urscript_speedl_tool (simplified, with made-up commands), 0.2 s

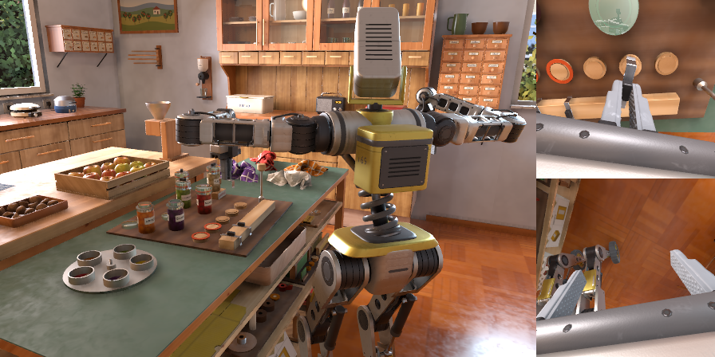R 577 327 1516, 0 100 0, 96 0 28, 110. L -146 398 1411, 0 100 0, 59 0 81, 11. Base. Camera 555, 0 28 96, 100 -1 0

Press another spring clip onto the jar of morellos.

right: speedl(in_tool([0.000, 0.000, 0.000, 0.00, 0.00, 0.00]), a=5)
right: rq_move(0)
left: speedl(in_tool([0.200, -0.081, -0.056, -0.01, -0.02, 0.54]), a=5)
left: rq_move(254)
set_base([0.000, 0.000, 0.00])
